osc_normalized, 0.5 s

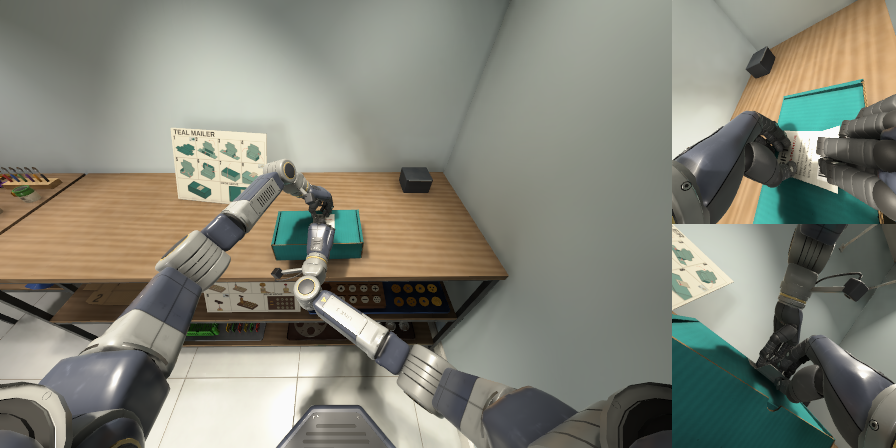R 625 46 108, 82 -18 -54, 55 0 84, 0, tips 16 41 123, 24 52 125, 7 52 125, -10 43 56, -22 41 51. L 697 51 105, 0 0 -100, -60 80 0, 24, tips 15 -28 124, 21 -66 126, 4 -66 125, -12 -67 122, -27 -69 109. Base. Head 0 45. Camera 116 0 640, 71 0 -71, 0 -100 0

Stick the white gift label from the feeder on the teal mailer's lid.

[-0.005, 0.004, -0.004, 0.000, 0.026, 0.006, 1.00, -0.007, 0.001, 0.000, 0.000, 0.000, 0.000, 0.001, -0.014, -0.010, 0.000, 0.000, 0.000, 0.000, 0.000, 0.000, -0.008, -0.028, -0.106, 0.000, 0.000, 0.000, 0.50, 0.000, 0.000, 0.000, 0.000, 0.000, 0.000, 0.000, 0.000, 0.000, 0.000, 0.000, 0.000, 0.000, 0.000, 0.000, 0.000, 0.000, 0.000, 0.000, 0.000]
